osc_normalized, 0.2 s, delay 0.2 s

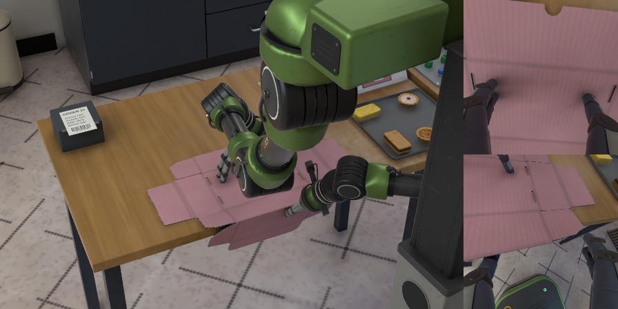R 397 -61 814, 53 -38 -75, -27 -92 27, 126, tips 0 -74 146, 12 74 147, -12 74 147. L 595 18 816, 1 0 -100, -12 -99 0, 126, tips 0 76 145, 12 -74 146, -12 -75 146. Base. Camera -666 764 2009, 69 -38 -62, -49 -87 -1

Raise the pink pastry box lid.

[0.040, -0.007, 0.108, 0.027, 0.073, -0.017, -1.00, 0.000, 0.000, 0.000, 0.000, 0.000, 0.000, 0.000, 0.000, 0.000, 0.000, 0.000, 0.000, 0.000, 0.000, 0.000, -0.87, 0.000, 0.000, 0.000, 0.000, 0.000, 0.000, 0.000, 0.000, 0.000, 0.000, 0.000, 0.000]
